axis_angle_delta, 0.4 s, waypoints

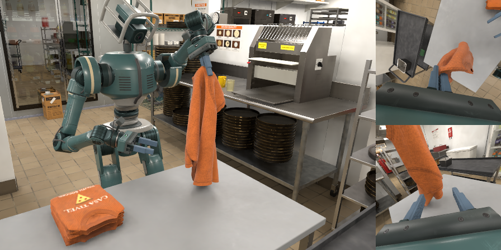R 489 -110 224, 61 77 -19, 78 -62 1, 67. L 567 85 505, 47 1 -88, -87 -15 -47, 3. Base. Camera 1443 -591 675, -79 53 -32, 55 83 2

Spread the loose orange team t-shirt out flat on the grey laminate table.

right position: -0.1 0.3 1.4; rotation: -0.46 0.38 -0.81 2.3; gripper: 6.6
left position: -0.2 0.0 0.6; rotation: -0.49 0.00 0.87 13.8; gripper: 0.0
base: 0.0 -0.1 0.0
